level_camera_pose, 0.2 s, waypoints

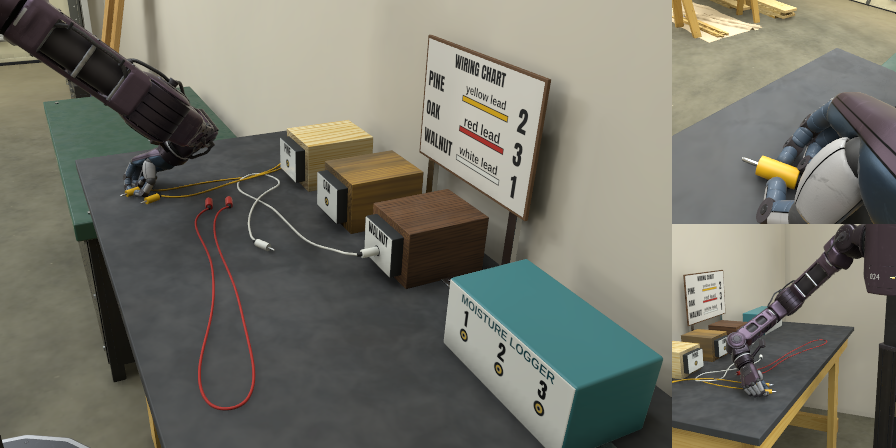R -408 587 1232, -38 83 -40, -73 0 69, 4, tips 15 24 90, 16 45 92, 6 36 62, -9 33 55, -18 33 49. Base. Camera 586, 1 46 89, 100 -2 0
R398647558462583460427500569004t500500500i500500500m500500500r500500500l500500500 B500500500

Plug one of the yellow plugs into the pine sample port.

R398643558462583460427500569000t501516492i503486490m500500497r500500497l500500499
